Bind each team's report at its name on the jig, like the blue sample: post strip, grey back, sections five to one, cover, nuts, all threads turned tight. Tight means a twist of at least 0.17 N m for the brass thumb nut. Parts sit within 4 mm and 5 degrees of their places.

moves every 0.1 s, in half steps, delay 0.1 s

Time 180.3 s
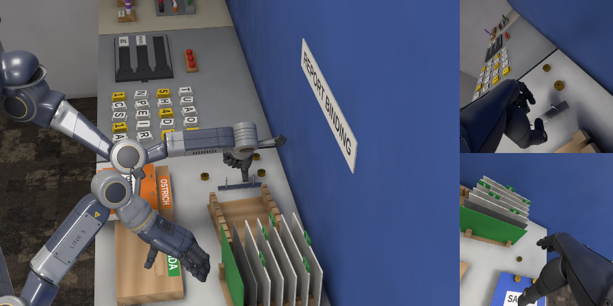C535 R473761514500600500599500489096t515488623i521606624m504606625r487607622l472604602e402752468 L509808654500600500515500401018t517476606i517431607m506456574r490460566l479460559e435762612

L496542502
L498538501497500499500
L496532502
L496524502
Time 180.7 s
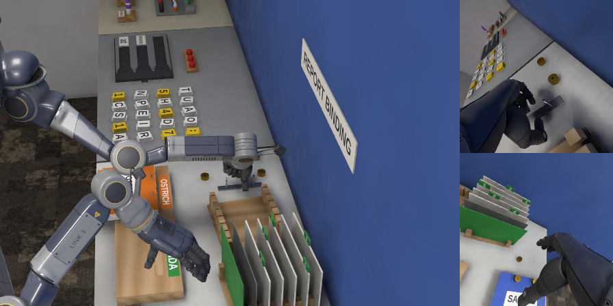C535 R473761514500600500599500489096t515488623i521606624m504606625r487607622l472604602e402752468 L509817654500600499515499401018t517476606i517431607m506456574r490460566l479460559e435763614

L496518502
L498512501
L498506501
hold
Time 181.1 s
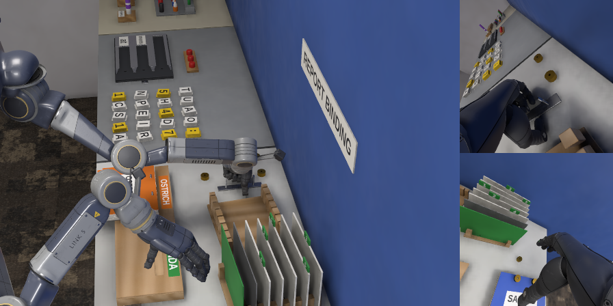C535 R473761514500600500599500489096t515488623i521606624m504606625r487607622l472604602e402752469 L509821655500600499516499401017t517476606i517431607m506456574r490460566l479460559e435764616

hold
L497504499500500500500t501496500i500503501
Lt501495500i500504501
hold
Li500504501
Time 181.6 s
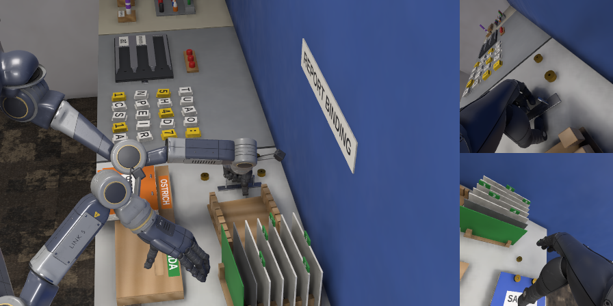C535 R473761514500600500599500489096t515488623i521606624m504606625r487607622l472604602e402752469 L509821655501600500516500401014t517473606i517433607m506456574r490460566l479460559e435764616

L496504500t500498500i500504501
Li500504501
Lt500498500i500504501
Lt500497500i500504500
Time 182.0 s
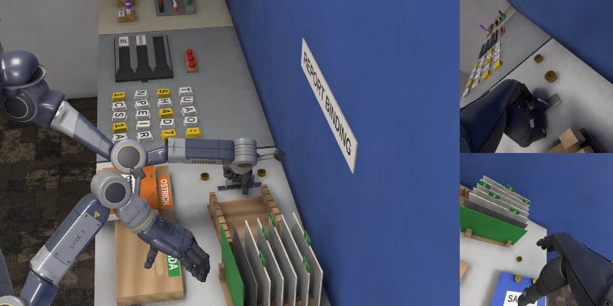C535 R473761514500600500599500489096t515488623i521606624m504606625r487607622l472604602e402752469 L509820655501600500516500401008t517470606i518437607m506456574r490460566l479460559e435764616

Lt500500501i500500501
Lt500499499i500502499m500500499r500500499
Lt501498498i501503498m500500497r500500497l500500498
hold
Lt501497499i501504499m500500497r500500497l500500497
Lt500496499i500505499m500500497r500500497
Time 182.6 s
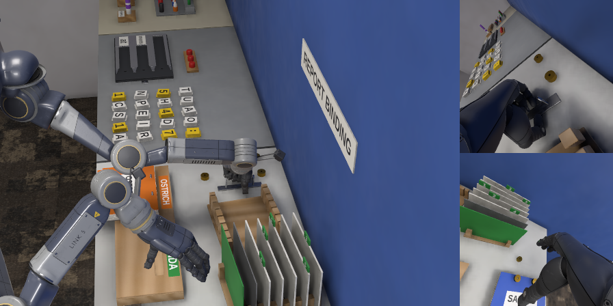C535 R473761514500600500599500489096t515488623i521606624m504606625r487607622l472604602e402752469 L509821655501600500516500401007t518469606i518438607m506456572r490460564l479460557e435764616

Li501506499m500500497l501499498
Lt500495498m500500497r500500497l501499498
L496500500
L497498499m500500497r500499497l500500498
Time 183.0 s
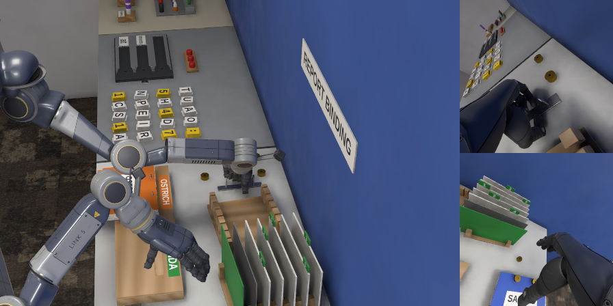C535 R473761514500600500599500489096t515488623i521606624m504606625r487607622l472604602e402752469 L509820655501600500516500401007t518469606i518438608m506456568r490460560l479459555e435764616

L497494499
L496490500i500506497m500500497r500499497l500500498
L496484502
L496480502m500499498r500499498l500499498
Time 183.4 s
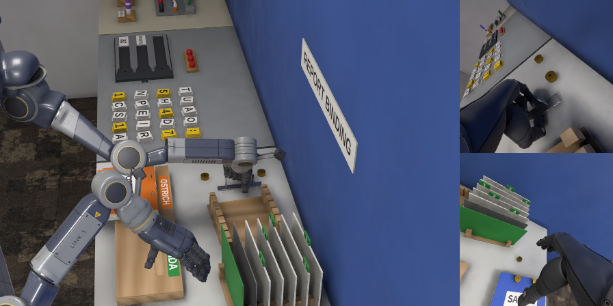C535 R473761514500600500599500489096t515488623i521606624m504606625r487607622l472604602e402752469 L509819654500600499516499401007t518469607i518438608m506456565r490459558l479459553e434764615

L496476500
L496474500
L498470501m500500499r499499499
L498466501
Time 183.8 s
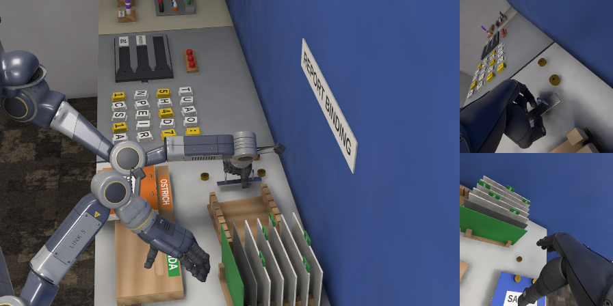C535 R473761514500600500599500489096t515488623i521606624m504606625r487607622l472604602e402752468 L509814654500600499515499401007t518469607i518438608m506455563r490458556l478459551e434764614

L496460502
L497454499500502500500
L494456487501514502500
L487460473501528502500e477518462
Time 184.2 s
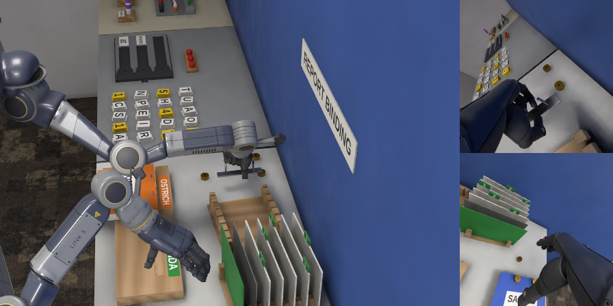C535 R473761514500600500599500489096t515488623i521606624m504606625r487607622l472604602e402752468 L509806654500600499514499401007t518469607i518438608m506455563r490457556l478458551e435762613

L478468451501540502500
L470474430503548501500
L463482420503552501500
L460488417500550500500
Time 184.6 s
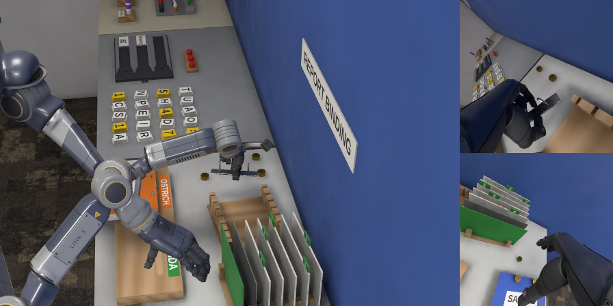C535 R473761514500600500599500489096t515488623i521606624m504606625r487607622l472604602e402752468 L504799642499600501482501402007t518469607i518438608m506455563r490457556l478458551e426770603

L457494416498550501500
L455496417499550503500
L453498418501548502500
L452498419498548501500
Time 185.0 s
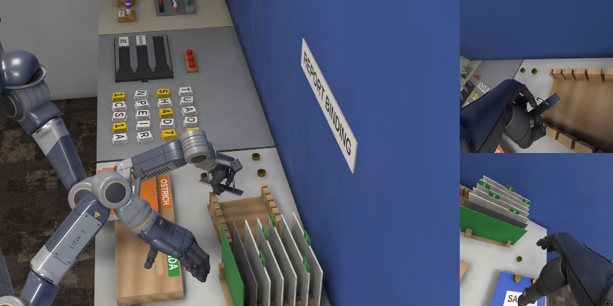C535 R473761513500600500599500489096t515488623i521606624m504606625r487607622l472604602e402752469 L495798623499600501446501416007t518469607i518438608m506455563r490457556l478458551e412780596

L450498420498550501500e441530493
L448500421498550501500e443528497
L447502423498548501500
L445502424498548501500
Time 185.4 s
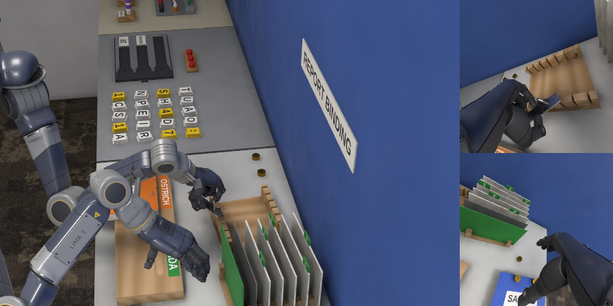C535 R473761513500600500599500489096t515488623i521606624m504606625r487607622l472604602e402752469 L484798605499600501419500441007t518469607i518438608m506455563r490457556l478458551e398788595

L445500424498550501500
L445500424498550501500
L444500427498548501500
L444500425498548501500
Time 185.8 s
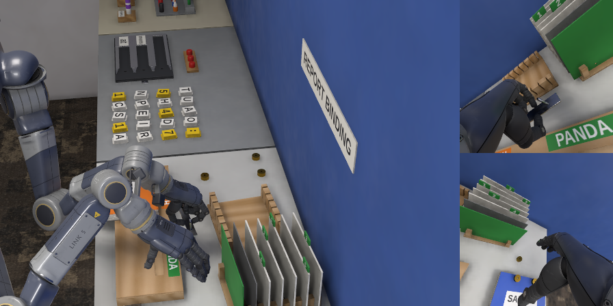C535 R473761513500600500599500489096t515488623i521606624m504606625r487607622l472604602e402752469 L472799588500600501403500476007t518469607i518438608m506455563r490457556l478458551e387793598

L444500425498550501500
L444500427500550500500
L448500430500548500500
L453498432497544499500
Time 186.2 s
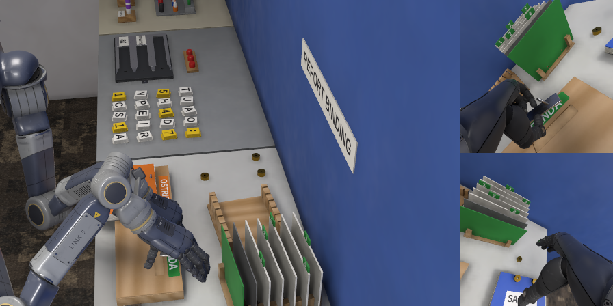C535 R473761513500600500599500489096t515488623i521606624m504606625r487607622l472604602e402752469 L460799571500600501401500513007t518469607i518438608m506455563r490457556l478458551e381796603

L461498443497536499500
L474498459498526501500
L486498480
L496498495498504501500
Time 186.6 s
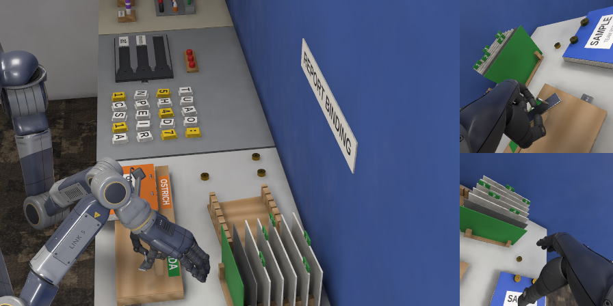C535 R473761513500600500599500489096t515488623i521606624m504606625r487607622l472604602e402752469 L453799560500600500407500537007t518469607i518438608m506455563r490457556l478458551e380797604

hold
hold
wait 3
L500498504
hold
